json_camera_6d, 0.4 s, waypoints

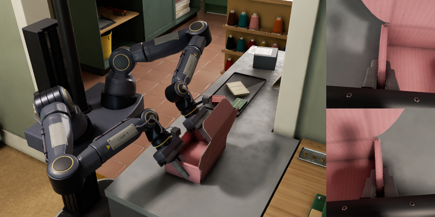R 79 215 1237, 61 79 10, -51 49 -71, 9. L 182 116 1391, 59 80 12, -51 49 -71, 9. Base. Camera 888, -4 -84 -55
{"right": {"position": [0.079, 0.215, 1.237], "rotation": [0.606, -0.376, -0.701, -0.514, 0.487, -0.706], "gripper": 0.009}, "left": {"position": [0.182, 0.116, 1.391], "rotation": [0.622, -0.357, -0.697, -0.512, 0.488, -0.707], "gripper": 0.009}, "base": [0.000, 0.000, 0.000]}

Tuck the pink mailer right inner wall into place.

{"right": {"position": [0.079, 0.228, 1.246], "rotation": [0.607, -0.372, -0.703, -0.514, 0.491, -0.703], "gripper": 0.008}, "left": {"position": [0.183, 0.123, 1.395], "rotation": [0.608, -0.377, -0.699, -0.512, 0.487, -0.708], "gripper": 0.008}, "base": [0.000, 0.000, 0.001]}
